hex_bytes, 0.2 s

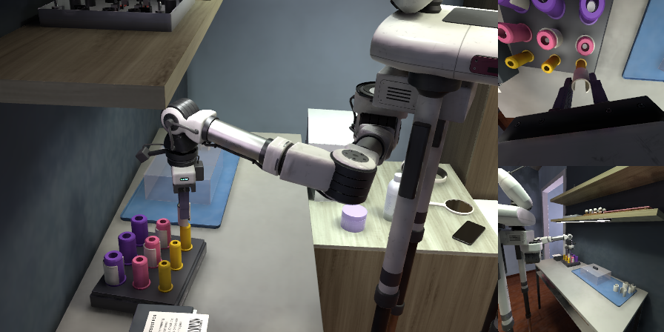R -129 622 974, 0 100 -1, -19 1 98, 31. Base. Camera 1555, 1 46 89, 100 -3 0

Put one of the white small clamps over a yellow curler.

8058028CA8027F3802CC8800800800
